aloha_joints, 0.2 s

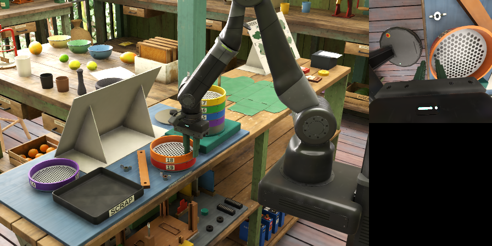R joints -24 36 110 0 34 118, 426 94 75, 0 0 -100, 100 -7 0, 24. Torso joints 528. Camera -261 1218 796, 49 -77 -42, -84 -54 0
[-0.424, 0.627, 1.925, -0.001, 0.589, 2.063, 0.22, 0.528]

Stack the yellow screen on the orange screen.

[-0.421, 0.577, 1.915, -0.001, 0.648, 2.060, 0.22, 0.528]
